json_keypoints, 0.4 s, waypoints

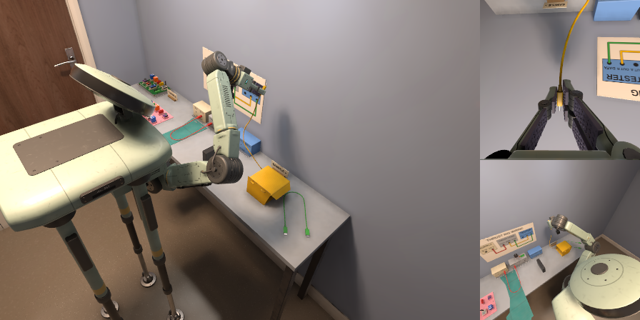R 670 -108 441, 78 -19 -59, 13 98 -15, 9. Base. Camera -142 -830 1044, 53 52 -67, 74 -67 5
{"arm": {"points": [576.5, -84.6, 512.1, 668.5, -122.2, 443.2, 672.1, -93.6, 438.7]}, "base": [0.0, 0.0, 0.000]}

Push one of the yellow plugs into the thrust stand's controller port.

{"arm": {"points": [561.3, -83.6, 635.4, 666.9, -125.0, 595.0, 670.7, -105.9, 590.3]}, "base": [0.1, 0.0, 0.000]}
